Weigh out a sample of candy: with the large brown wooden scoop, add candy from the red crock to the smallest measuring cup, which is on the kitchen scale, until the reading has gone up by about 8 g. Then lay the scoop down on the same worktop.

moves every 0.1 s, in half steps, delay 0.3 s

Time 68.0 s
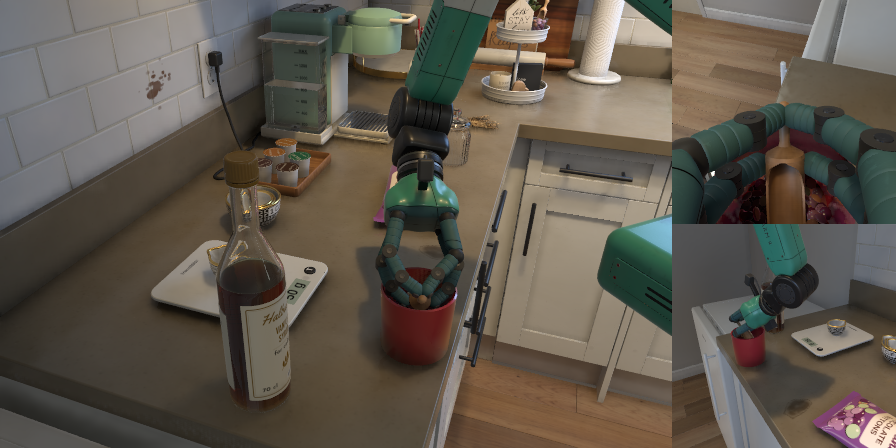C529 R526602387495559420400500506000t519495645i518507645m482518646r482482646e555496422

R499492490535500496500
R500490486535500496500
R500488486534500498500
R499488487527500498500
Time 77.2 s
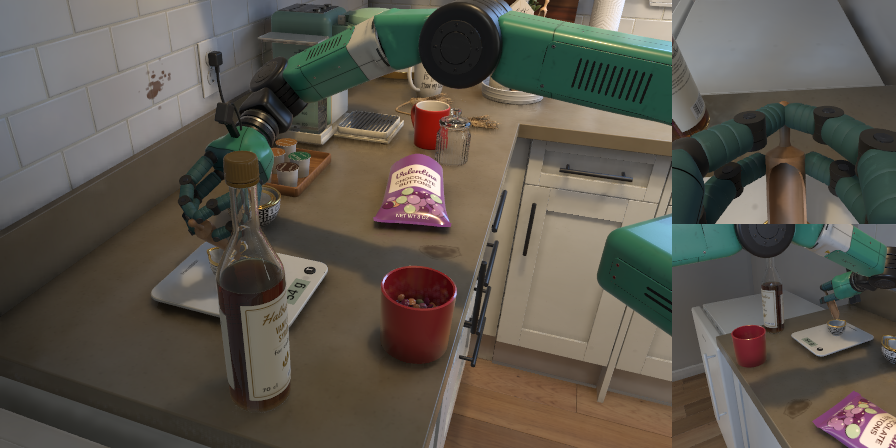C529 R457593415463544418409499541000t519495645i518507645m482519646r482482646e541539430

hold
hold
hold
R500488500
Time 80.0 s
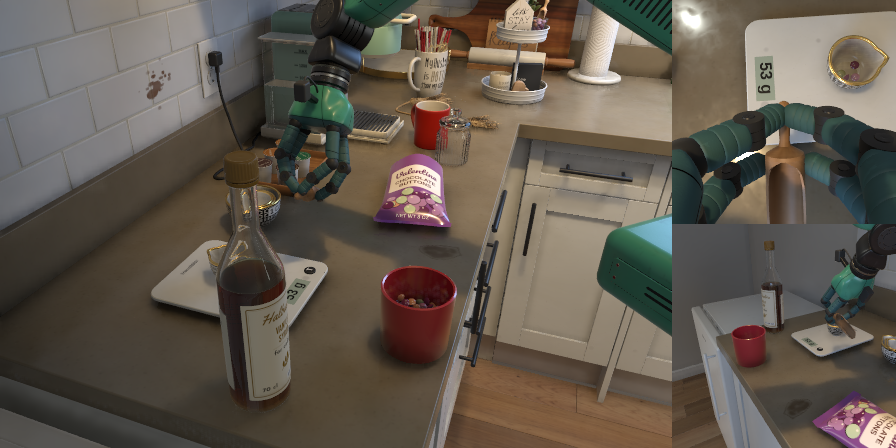C529 R489593439478583449408500540000t519495645i518507645m482519646r482482646e556504432

R506506502503500499500t500506497i500491496m500487496r500513496
R514514504508496498500t500509496i500487494m500483494r500516494
R529526511515492495500m500484494
R541540514521488492500
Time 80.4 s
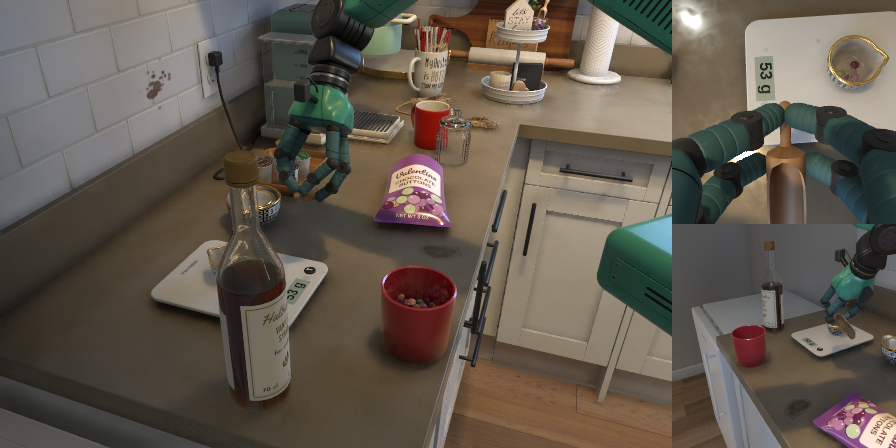C529 R489593439478583450408500540000t519494645i518508645m482520646r482482646e556504432

R549552517524488492500
R550558518524486492500
R541558514520490491500
R527558510514492492500
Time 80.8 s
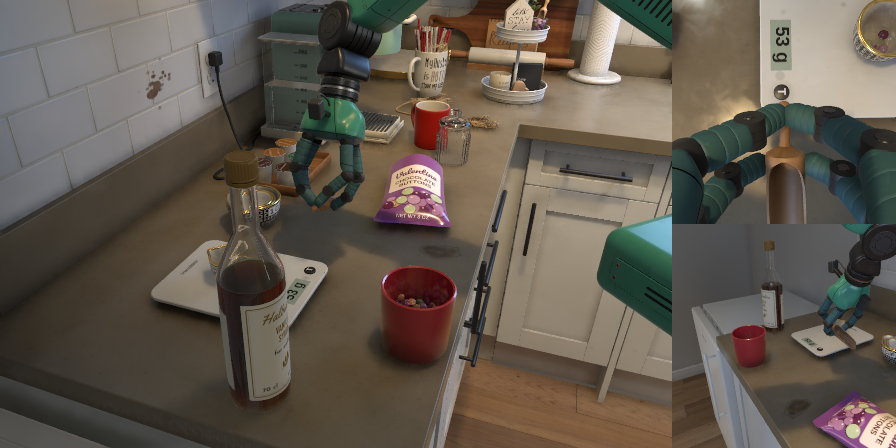C529 R496600442484590459406499534000t519495645i518507644m482519646r482482646e557502431

R514556504
R504552500503498499500
R500540500
R500526500
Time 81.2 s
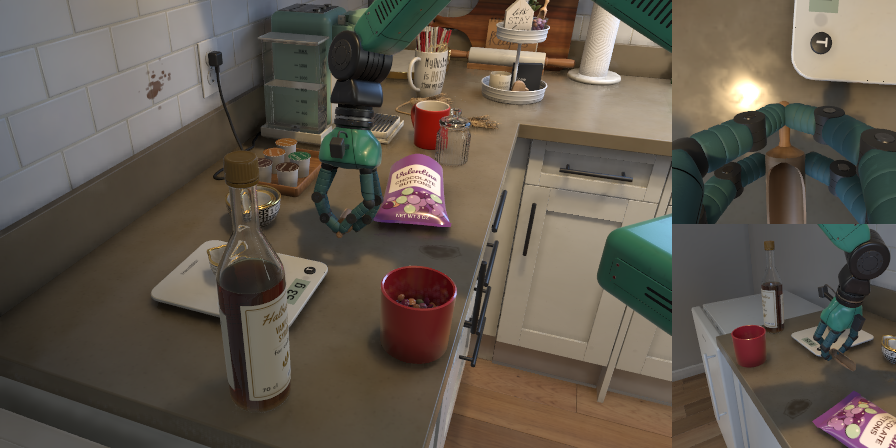C529 R504613445491595469404500527000t519495645i518507644m482519646r482482646e556503431

R500516500
R500514500
hold
hold
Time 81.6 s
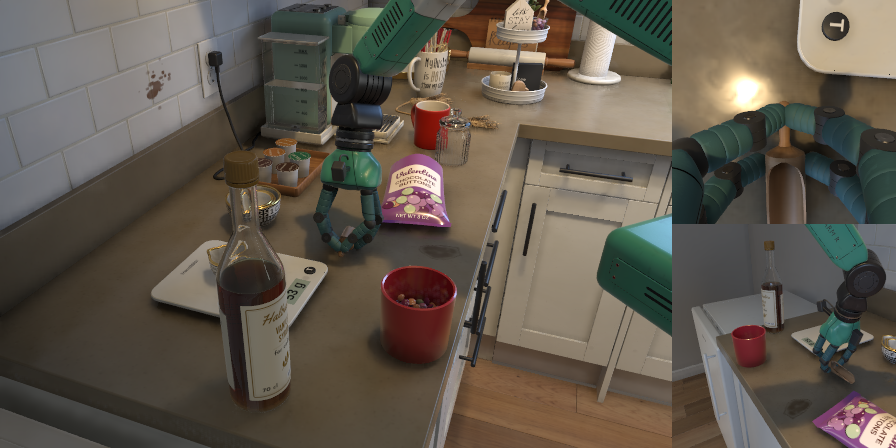C529 R504620445491595470404500527000t519495645i518507644m482519646r482482646e554508432

R500500500
hold
Ri500489495
Rt500501499i500495497m500490496r500510496
Rt500488501i500508501m500500499r500500499
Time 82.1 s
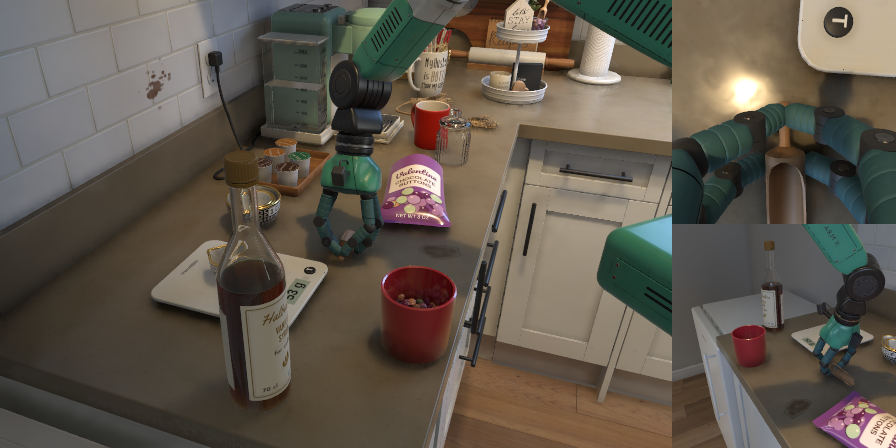C529 R504622445491595470404499527000t519495645i518507644m482519646r482482646e553509432

Rt500479502i500519502m500507500r500492500
Rt500480502i500520503m500509501r500490501
Rm500509501r500490501
Rm500504501r500495501
Rr500499500
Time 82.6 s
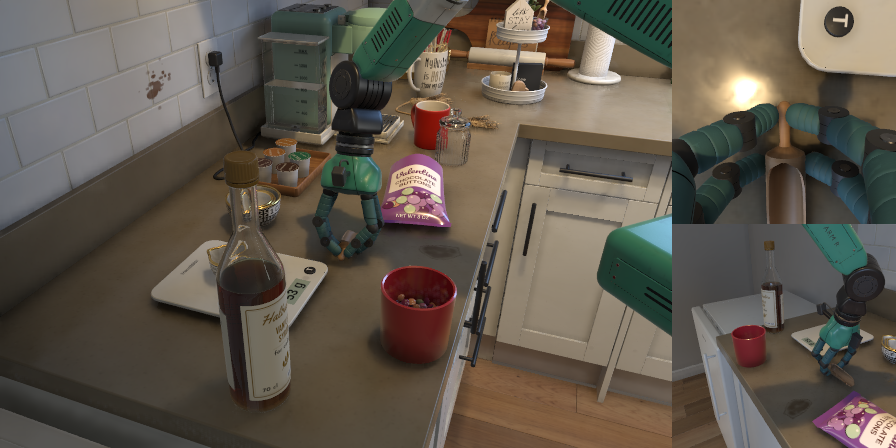C529 R504622445491595470404499527012t519485646i518513645m482521646r482480646e553509432

hold
hold
R500486500t500489500i500511500m500510500r500490500
R500470500t500478500i500523500m500522500r500478500
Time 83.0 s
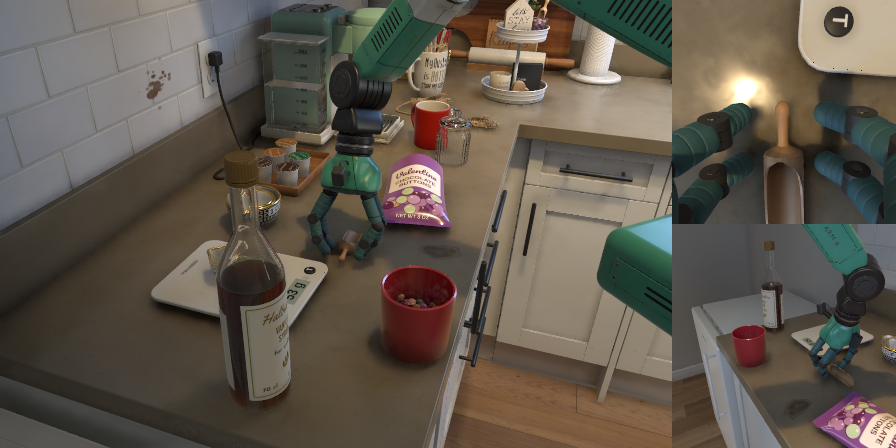C529 R504622445491595470404499527038t519473647i518527647m482528647r482472647e553509432

R500444496t500468500i500533500m500532500r500468500
R504424486501500498500t500471499i500531499m500530499r500470499
R515418462504496498500t500480499i500520499m500520499r500480499
R525426438506492499500
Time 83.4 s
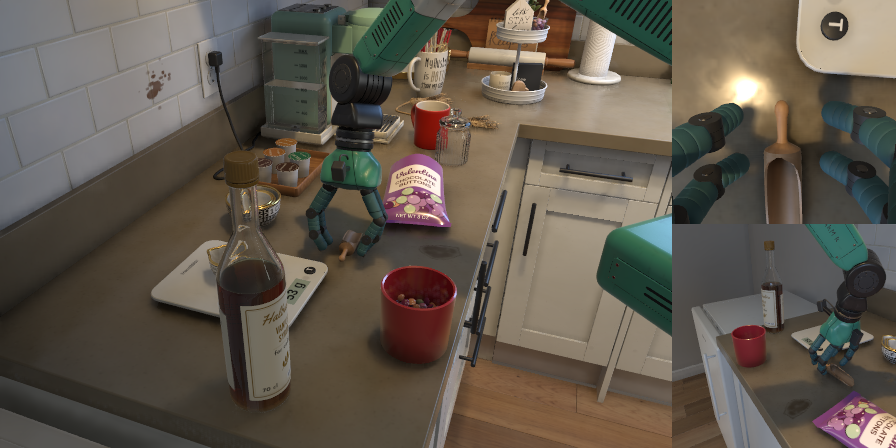C529 R504619445491595470404499527057t519463647i518536647m482536647r482464647e554507432

R533438419508490498500
R536446409509490496500
R537454408509490496500t500501500
R538458406508490498500
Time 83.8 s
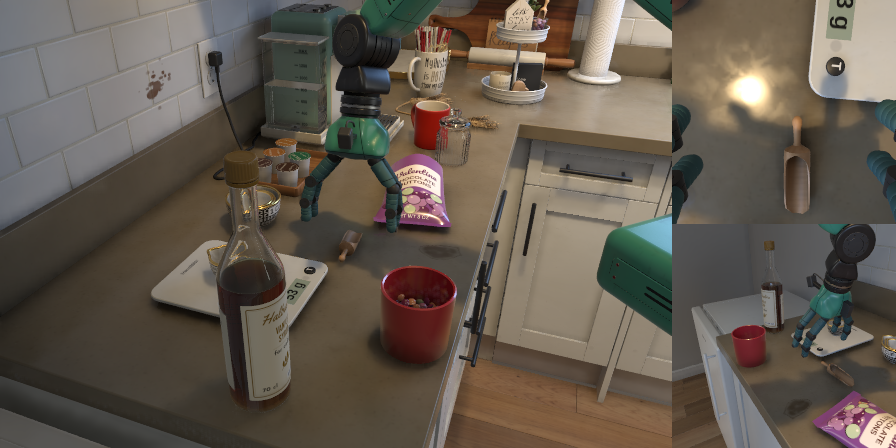C529 R507603438492596472403499524116t519433646i518565647m482565647r482435647e559493424

R540462404508488498500
R539466402509488496500
R537474408508490495500
R534482417507490497500
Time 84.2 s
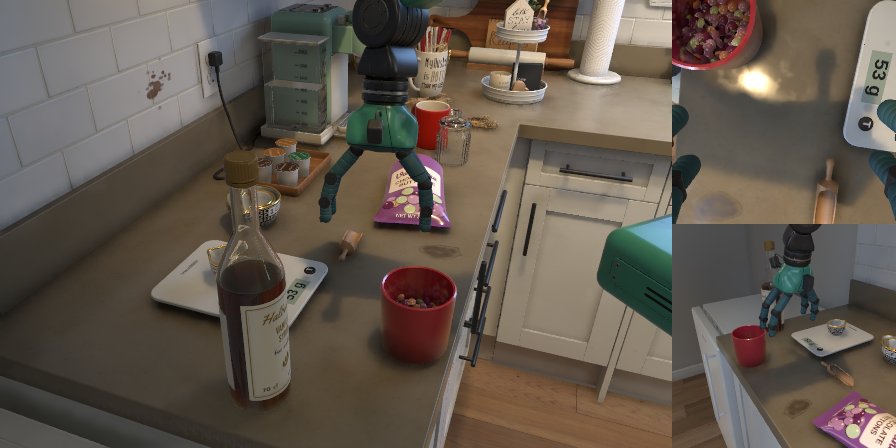C529 R515593419495598479401499517117t519433646i518566647m482566647r482434647e566478409

R524488440
R515492462503496499500
R506496483
hold
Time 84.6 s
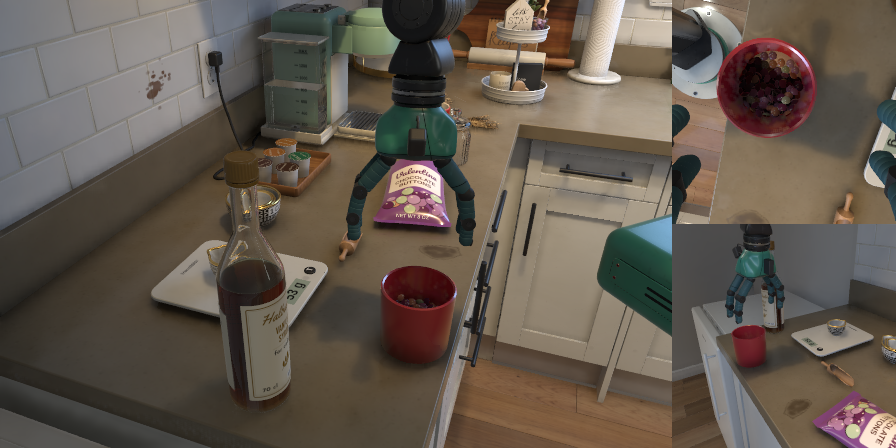C529 R523587399499599485400500509116t519434646i518566647m482566647r482434647e574469395

hold
hold
R501510503
R501524506
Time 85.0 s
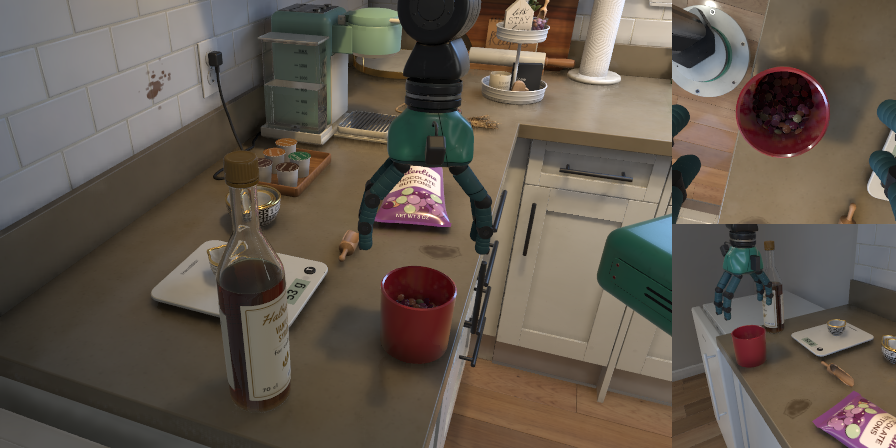C529 R526586394499599487400500507116t519434646i518566647m482566647r482434647e576467391

R502544508
R501558510
R503562507498500499500
R502556501
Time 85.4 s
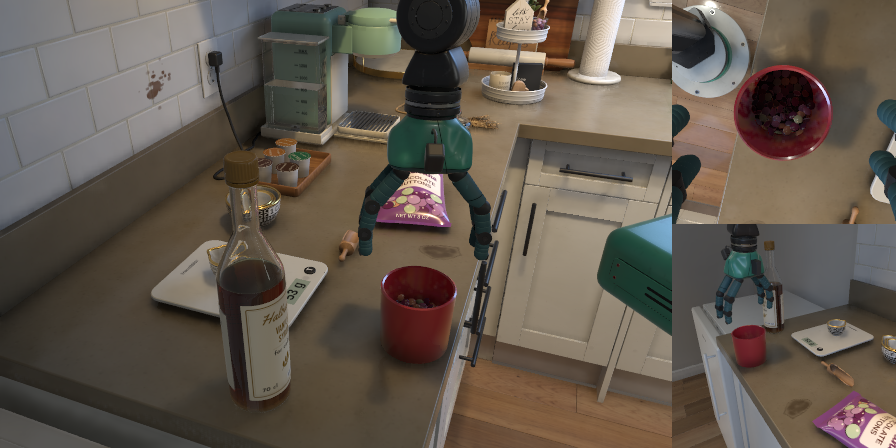C529 R526589395499599486400500507116t519434646i518566647m482566647r482434647e574468392

R499552497
R499550494
R502540494
R500528496
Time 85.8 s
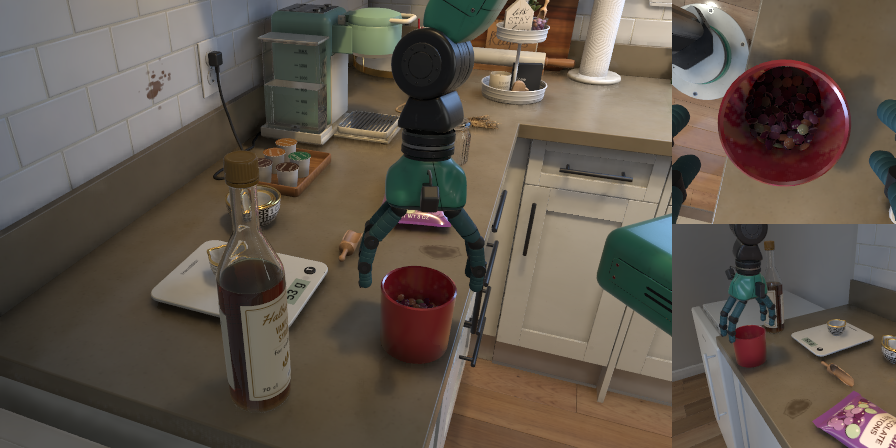C529 R526602396500599486400501507116t519434646i518566647m482566647r482434647e566474395

R501514498
hold
R500500500
hold
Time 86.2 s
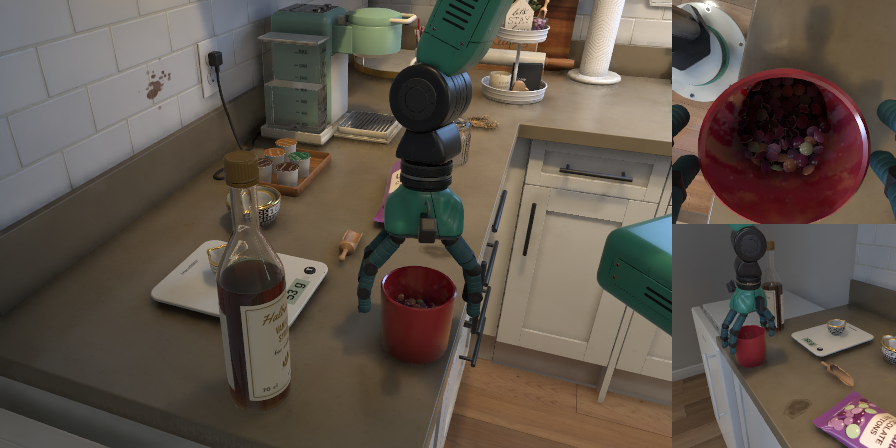C529 R526610395500599486400501507116t519434646i518566647m482566647r482434647e560480396

Rt500505500i500496500m500495500r500505500
hold
Ri500496500r500505500
Rt500502500i500496500m500496500r500505500
Rt500502500i500496500m500495500r500505500
Rt500502500i500496500r500505500
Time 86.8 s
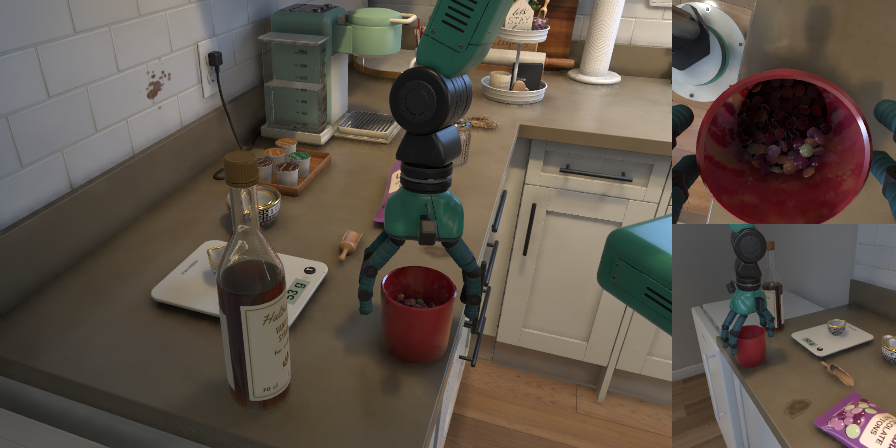C529 R526610394499599486400500507109t519438647i518563647m482562647r482438647e559480396

Rt500503500i500496500m500495500r500505500
Rt500503500i500496500m500495500r500505500
Rt500503500i500496500m500495500r500505500
Rt500504500i500496500m500495500r500505500
Rt500504500i500496500m500495500r500505500
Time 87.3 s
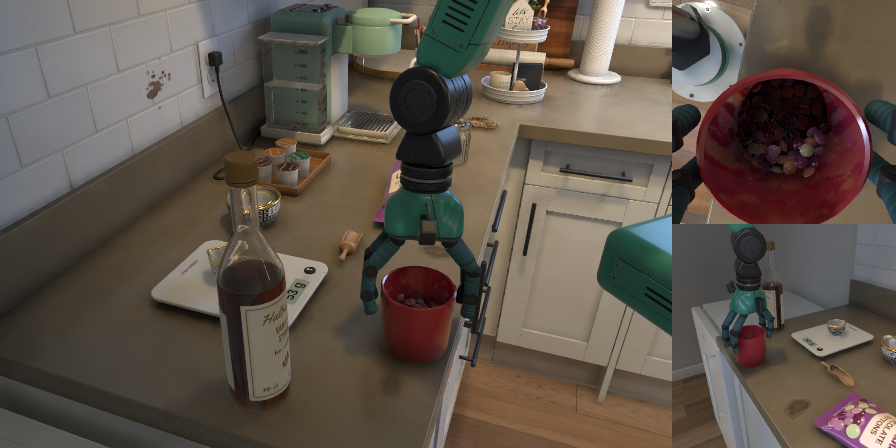C529 R526610395499599486400500507100t519441647i518558647m482556647r482444647e559480396

Rt500504500i500496500m500495500r500505500
Rt500504500i500496500m500495500r500505500
Rt500504500i500496500m500499500r500501500
Rt500504500i500495500m500501500
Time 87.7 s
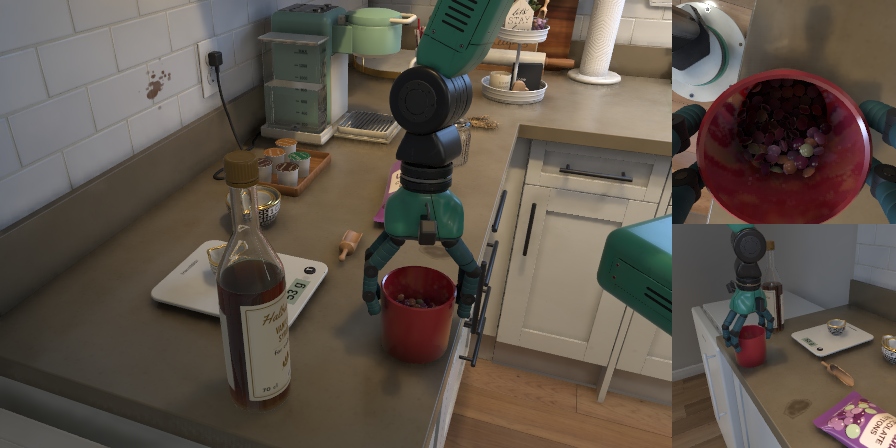C529 R526610395499599486400500507091t519446646i518553647m482551647r482450647e559480396

Rt500504500m500501500
Rt500504500i500501500m500499500
Rt500501500i500496500m500495500r500505500
Rt500508500i500485499m500485499r500516499
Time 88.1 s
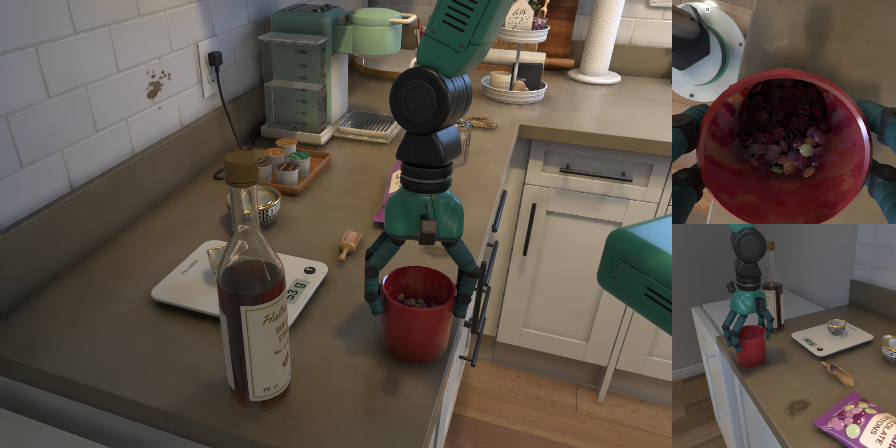C529 R526610395499599486400500507083t519450646i518549647m482549647r482451646e559480396

Rt500515499i500473497m500475498r500526498
Rt500518499i500471497m500472497r500528497
hold
Rm500474497
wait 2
R500488496496500500500
R500474493490500501500
R500464496479508499500
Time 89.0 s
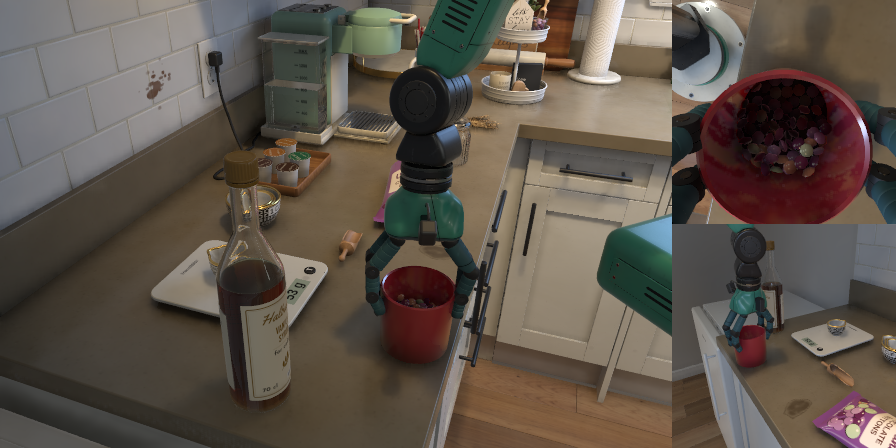C529 R526610395499599486400500507078t519453647i518547647m482547646r482453646e559480396

R503458499469518492500
R501464506463526488500
R500474512458530488500
R500480514456534487500
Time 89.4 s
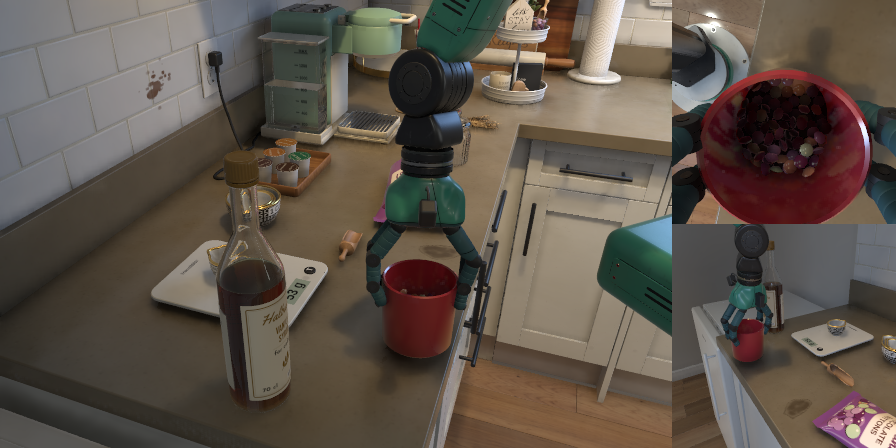C529 R526605393500597475401503511078t519453647i518547647m482547646r482453646e562478397

R500482514458534485500
R501484513460532481500
R502486511459530479500
R501490510460530474500
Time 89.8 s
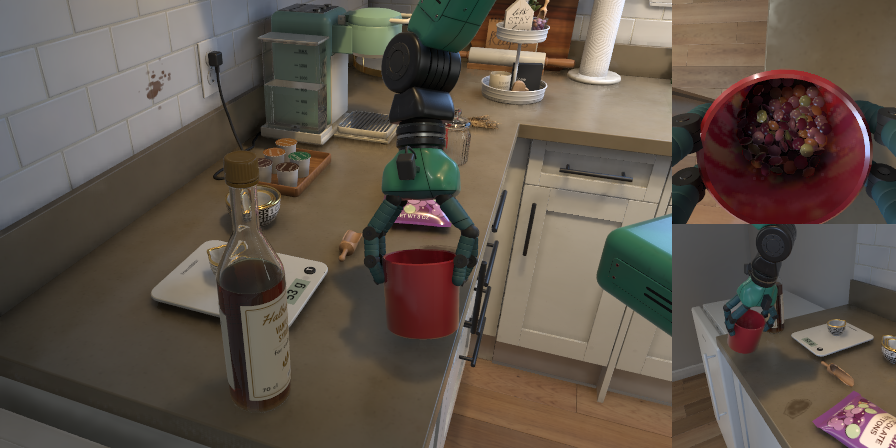C529 R526599394500585448407519530078t519453647i518547647m482547646r482453646e563481408

R501494510460526470500
R502498508460524465500
R500498507461522464500
R501498506463522465500
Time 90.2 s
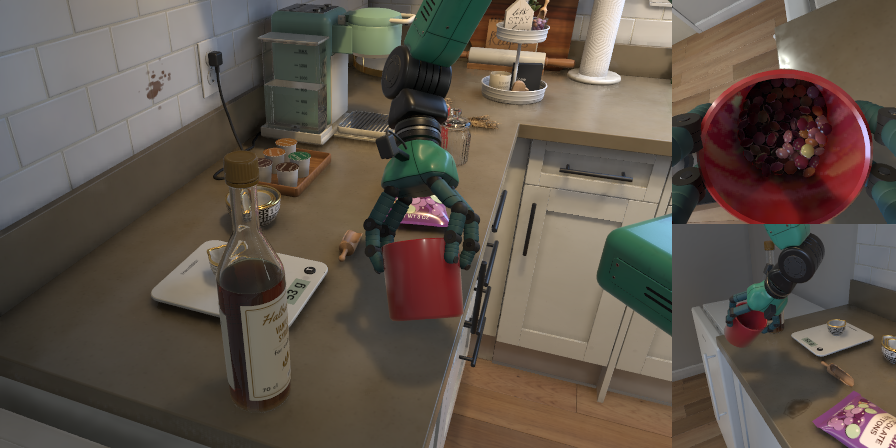C529 R526596396499566425420545541078t519454647i518547647m482547646r482453646e561488420

R501500506463522465500
R501500506463520465500
R503500507464520467500
R502498504473516476500
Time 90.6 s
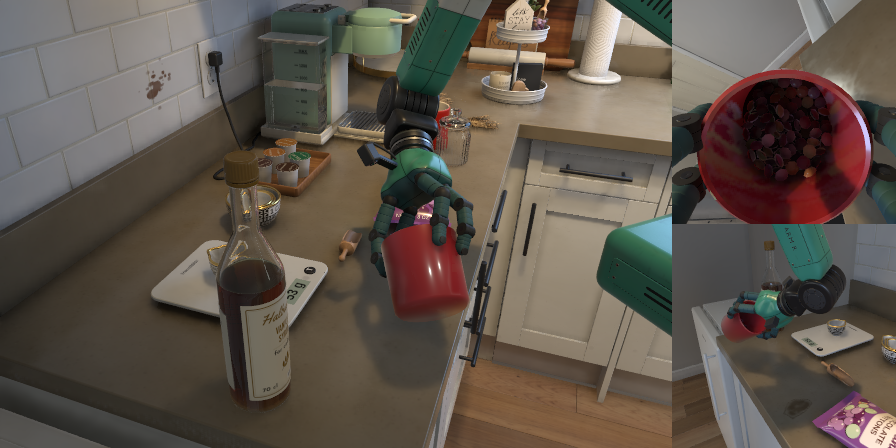C529 R527595397500544410443574536078t519454647i518547647m482547646r482454646e557500430

R503498502482510484500
R500498500489506491500
hold
hold
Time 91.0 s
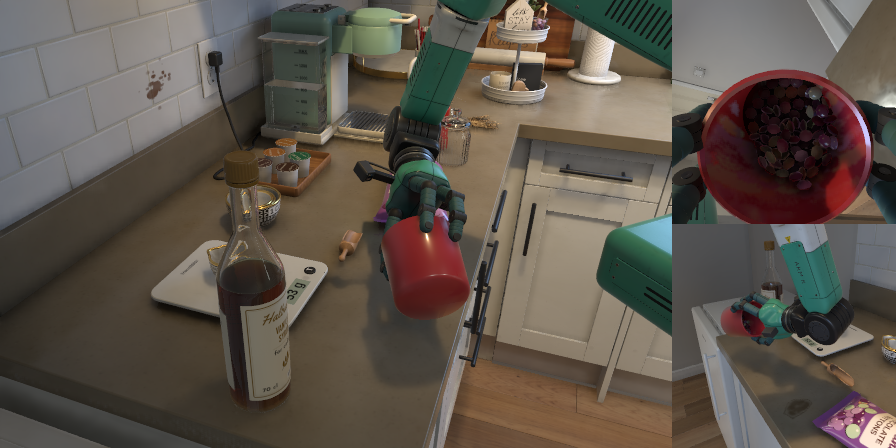C529 R527594398495523403465590524078t519454647i518547647m482547646r482454646e556511437

hold
R501498498500496519500
R500498500501492539500
R502500501504486562500
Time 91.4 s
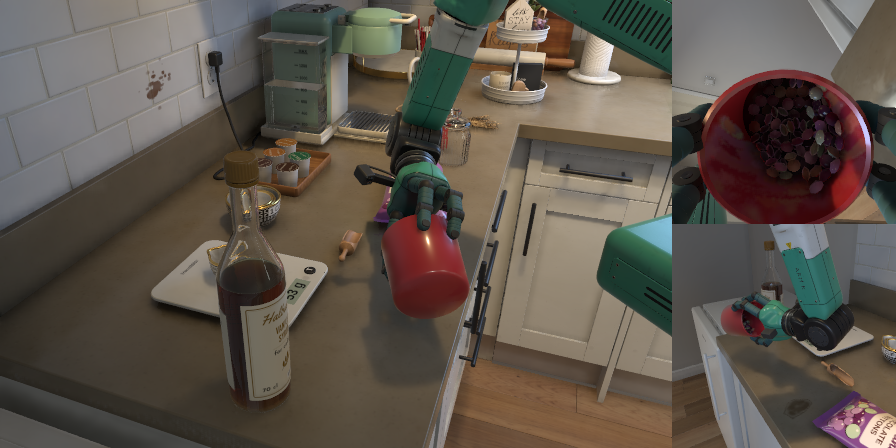C529 R526594398494521402468592521078t519454647i518547647m482547646r482454646e555513438

R502500501504484579500
R500498500505482586500
R500498500505482586500
R500498500505482586500
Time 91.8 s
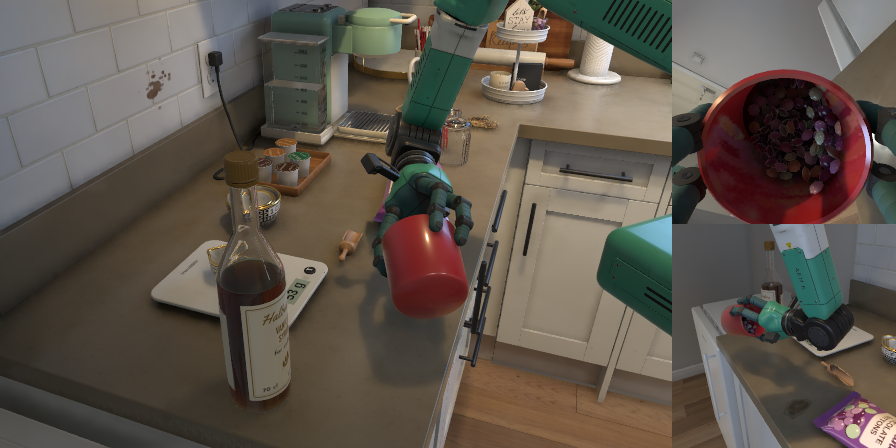C529 R527594398494521402437575520078t519454647i518547647m482547646r482454646e555513438

R500498500505482589500
R500498500506482587500
R500498500506482587500
R500500500505480589500
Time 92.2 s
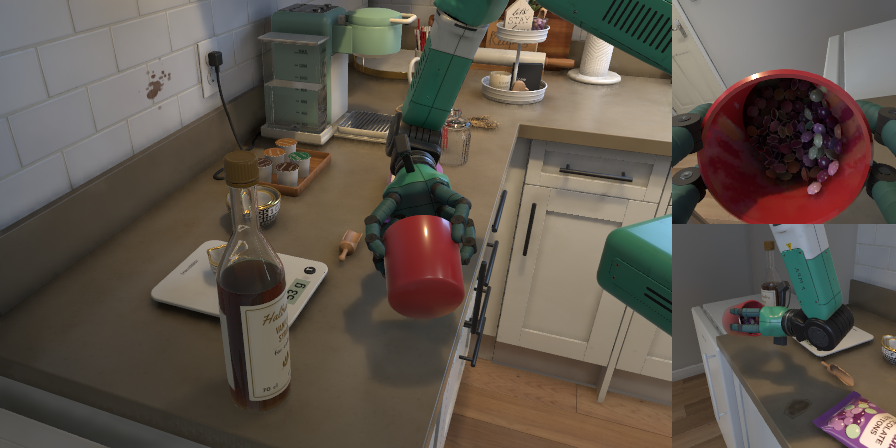C529 R527594398494520402403521511078t519454647i518547647m482547646r482454646e555513438

R500500500504482583500
R502498501504486569500
R503498499502490549500
R501498498502494527500
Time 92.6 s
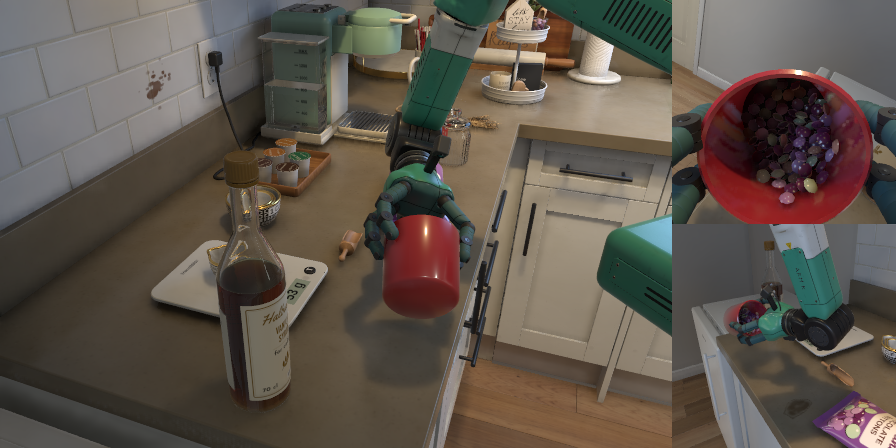C529 R526594398494520402409458497078t519454647i518547647m482547646r482453646e555513438

hold
hold
hold
hold
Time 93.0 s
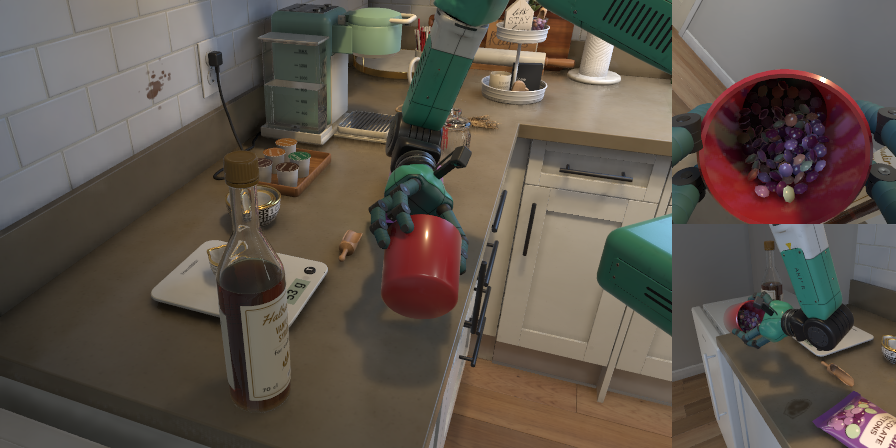C529 R527594398494521402427432490078t519454647i518547647m482547646r482453646e555513438

hold
R502498501499500502500
R502498501500500500500
R500498500504502493500
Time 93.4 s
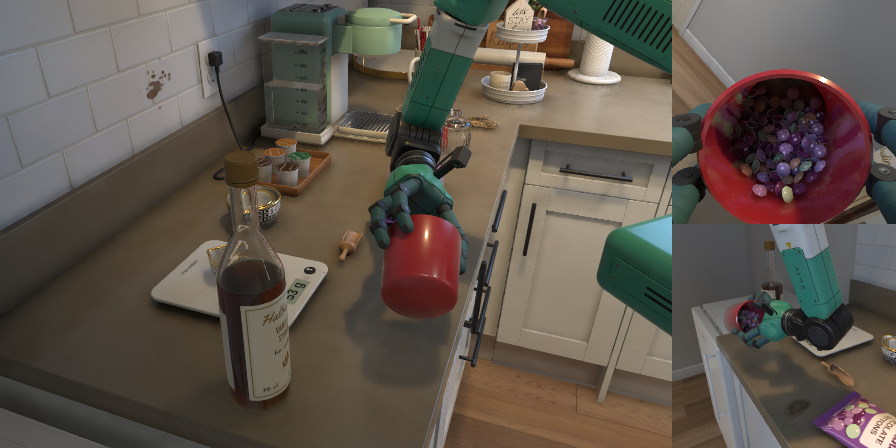C529 R527594398494521402427433490078t519454647i518547647m482547646r482453646e555513438

R499498497510506488500
R500498496519512477500
R502498497529516466500
R500496496532518461500
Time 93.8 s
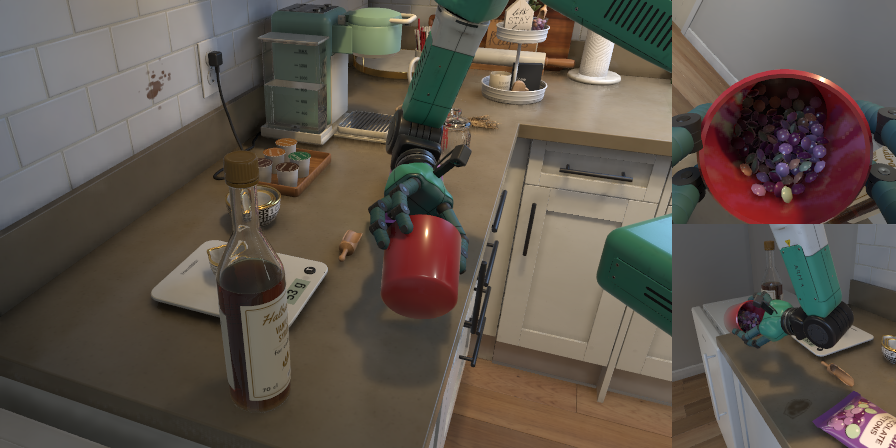C529 R527594398494523403425435489078t519454647i518547647m482547646r482453646e556512438

R499496494532518461500
R500498493535518463500
R500500493537518464500
R500502493537518471500
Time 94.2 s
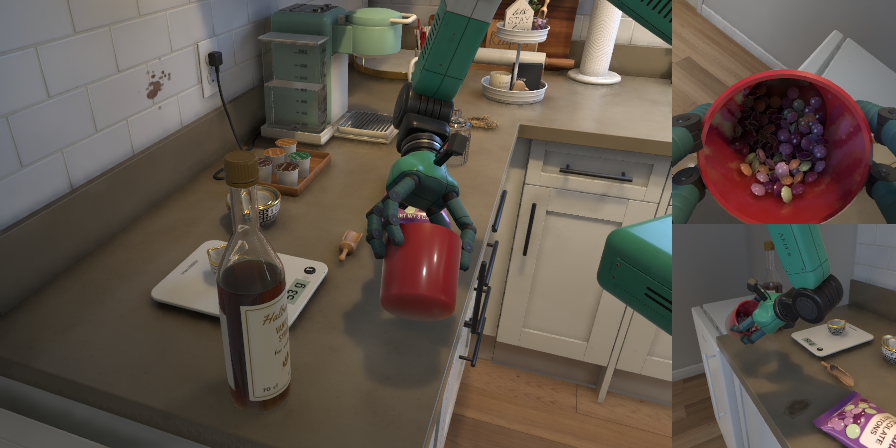C529 R527595397491545411410458488078t519454647i518547647m482547646r482453646e559501433

R498506492537518476500
R499510490538516481500i501472496m501473497r501527497
R500512488541516484500
R500512488542516486500
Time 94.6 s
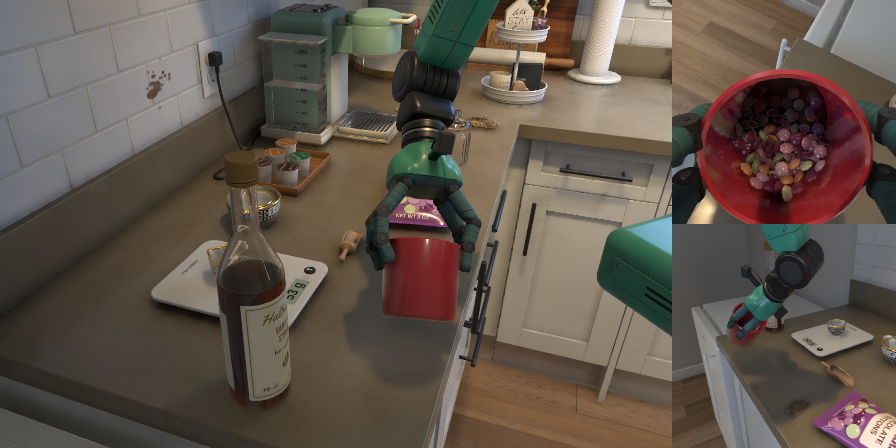C529 R527596396493569428402483493078t519454647i518547647m482547646r482453646e562489422

R500514488539514487500
R499514490535510489500
R498514492531508492500
R499516490529504495500
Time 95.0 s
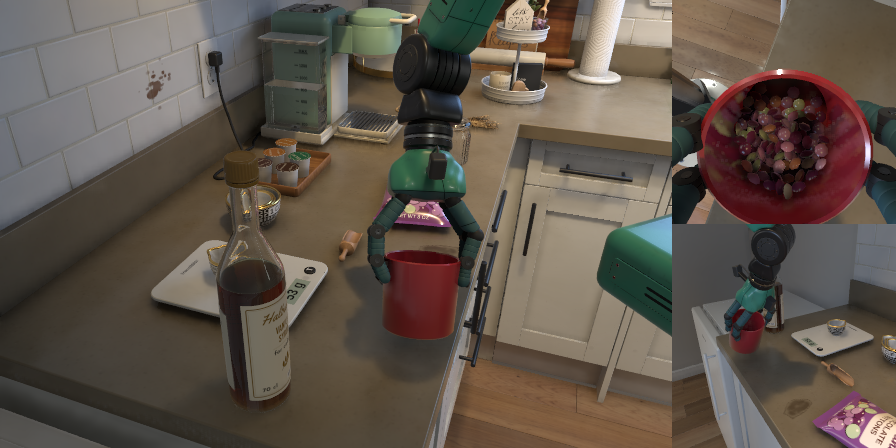C529 R527600394496588453400496502078t519454647i518547647m482547646r482453647e564480410

R499518490527502498500
R500518493523500498500
R499518494518500497500
R499518497512500500500
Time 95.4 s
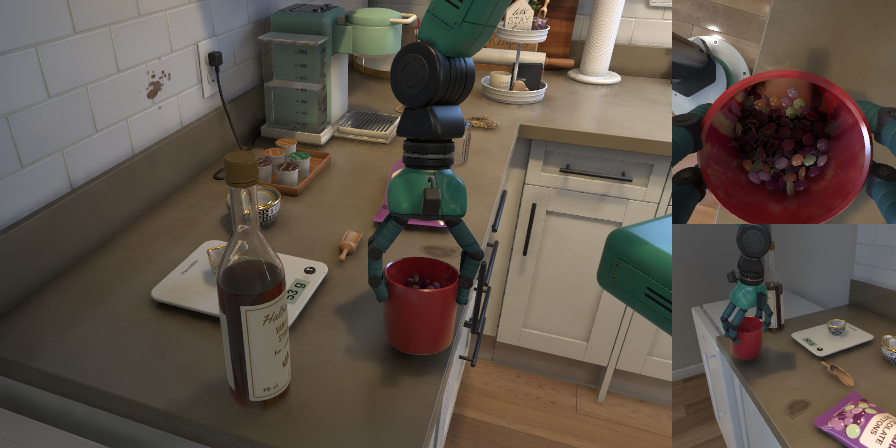C529 R527605393499597474400500507078t519454647i518547647m482547646r482453647e563478400

R501514498
R503508499
Ri501472496m501473497r501527496
R500498500i501472496m501473497r501527496
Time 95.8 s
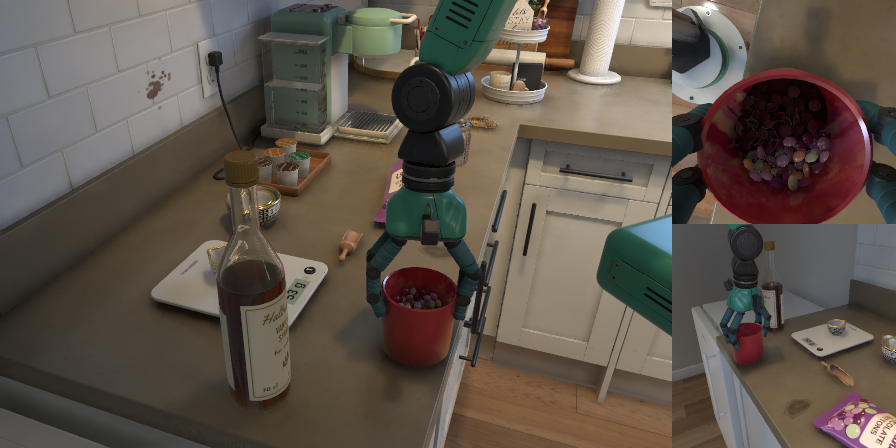C529 R526609392499599486400500507078t519454647i518547647m482547647r482453647e560479394

Ri501472496m501473497r501527496
Ri501472496m501473497r501527497
Ri501472496m501473497r501527497
Ri501472496m501473497r501527497
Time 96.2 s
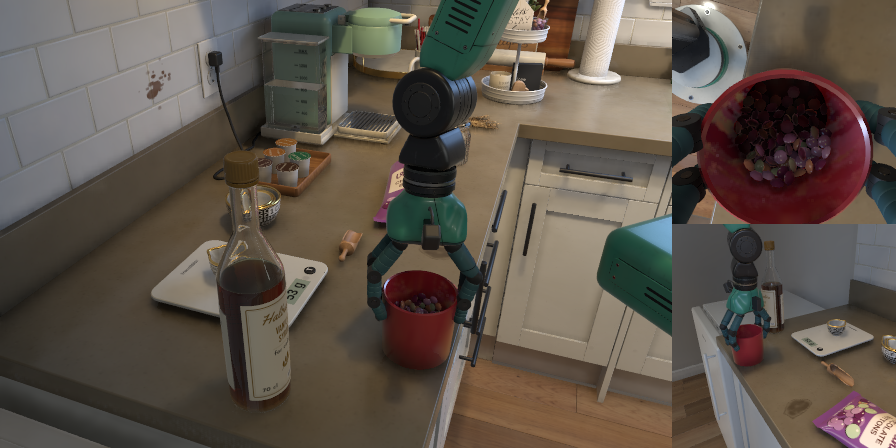C529 R526610392499599486400500507078t519454647i518547647m482547646r482453646e559480394

Ri501472496m501473497r501527496
R500500500t499513499i501477498m501478499r501522498
Rt500505500i500491500m500492500r500508500
Rt500499500i500501500m500501500r500499500
Rt500497500i500503500m500503500r500497500
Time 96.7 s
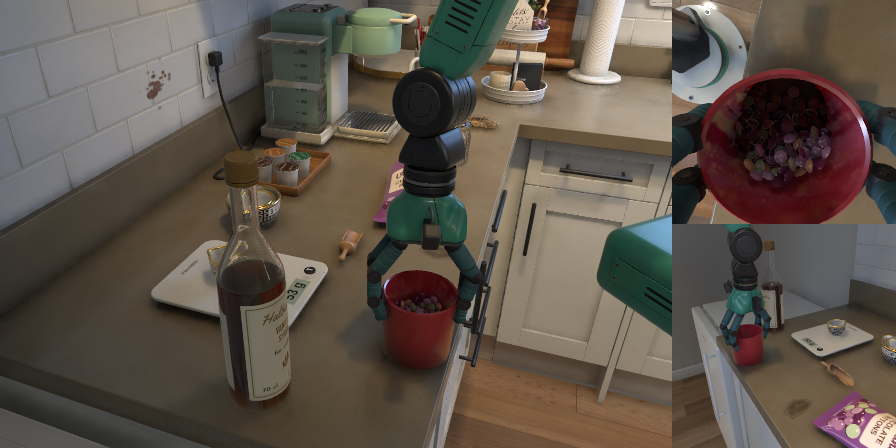C529 R526610392499599486400500507078t519454647i518547647m482547647r482453646e559480394

Rt500495500i500504500m500505500r500495500
Rt500483500i500515500m500515500r500484500
Rt500483500i500517500m500516500r500483500
Ri500512500m500511500r500488500
Rt499496499i500504499
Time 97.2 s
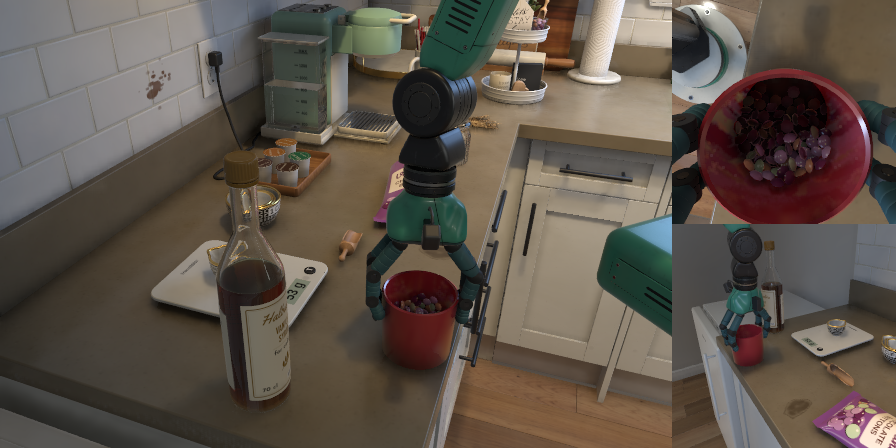C529 R526610392499599486400500507086t519449647i518551647m482552647r482449647e559480394

hold
Rt500501500
hold
hold
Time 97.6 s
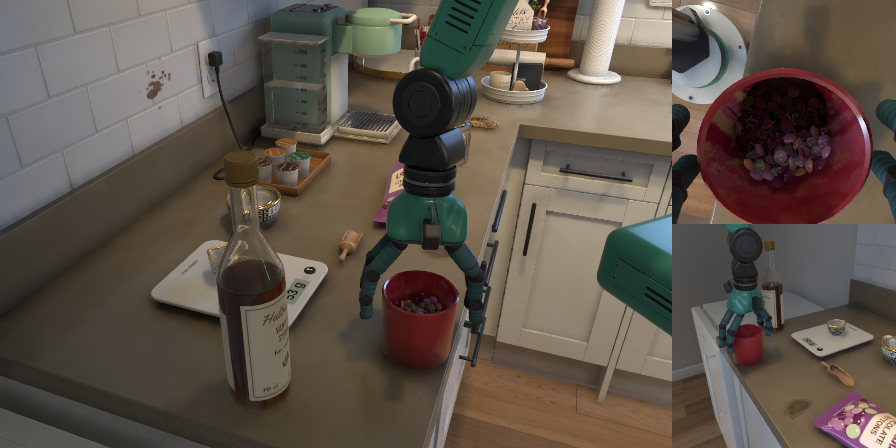C529 R526610392499599485400500507115t519434646i518565647m482565647r482435647e559480394

hold
R499486502
R500470504
R500448507
R501434510
R502442508
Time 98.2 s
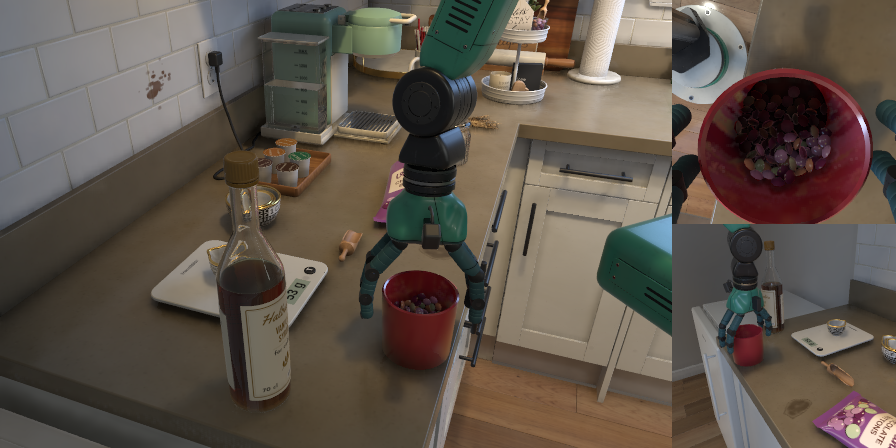C529 R526609392499599485400500507114t519435647i518565646m482565647r482435647e560479394

R501460506501500498500
R501482503
R499494502
hold
